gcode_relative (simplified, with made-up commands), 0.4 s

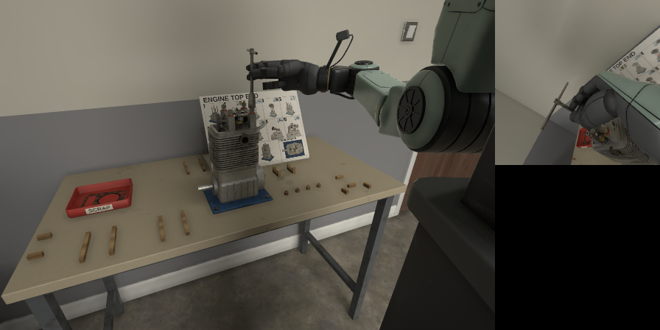R 472 256 1140, -38 93 -2, 93 38 -3, 3, tips 20 46 149, 31 67 150, 8 68 150, -13 52 67. Base. Camera -214 221 1218, 89 7 -45, 8 -100 -1

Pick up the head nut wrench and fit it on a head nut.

G91 G1 X-1.3 Y-1.1 Z-2.8 A1.4 B-2.0 C7.8 S0.0
